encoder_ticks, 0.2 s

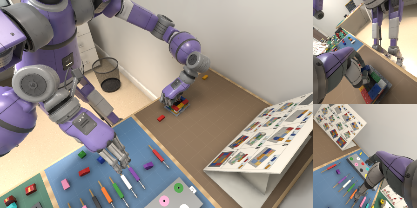R joints 69 62 -34 143 -129 97 -119, 419 -206 225, 0 0 -100, 100 0 0, 96, tips 15 -12 123, 21 106 124, 4 106 125, -13 107 122. L joints 65 45 -49 95 93 -89 -88, 403 168 31, 0 0 -100, 56 83 0, 4, tips 18 -33 106, 19 -59 108, 7 -45 63, -10 -42 56. Torso joints 404. Base. Camera 658 -331 655, -37 55 -75, 85 52 -4
2836,2754,1663,3679,579,3147,688,96,15,-12,123,21,106,124,4,106,125,-13,107,122,2791,2562,1486,3127,3101,1036,1048,4,18,-33,106,19,-59,108,7,-45,63,-10,-42,56,404,0,0,2048

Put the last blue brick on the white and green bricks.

2836,2755,1663,3679,579,3147,688,96,15,-12,123,21,106,124,4,106,125,-13,107,122,2754,2588,1515,3171,3091,1107,1166,0,18,-41,103,20,-51,104,7,-45,63,-10,-42,57,404,0,0,2048
